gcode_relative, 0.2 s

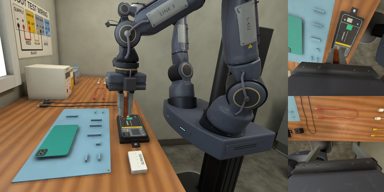R 362 -361 1069, 0 0 -100, 0 -100 0, 110. L 446 123 902, 0 0 -100, -100 -8 0, 14. Camera 550 571 1085, -33 -90 -27, -94 32 7

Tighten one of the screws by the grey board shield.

T2 G91 G1 X-0.4 Y0.2 Z-0.1 A0.0 B0.1 C25.5 S0.4
